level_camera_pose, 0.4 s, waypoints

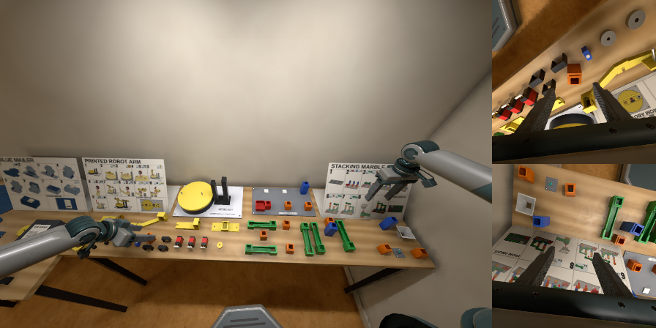R 585 607 426, 2 100 0, -100 2 -3, 78. L -452 732 321, 20 91 37, -87 0 49, 77. Base. Camera 814, 0 69 73, 100 0 0
R646652357502600500400502497078 L387683330520591537413500549077 B500500500

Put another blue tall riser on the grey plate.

R676673345500600500400500494078
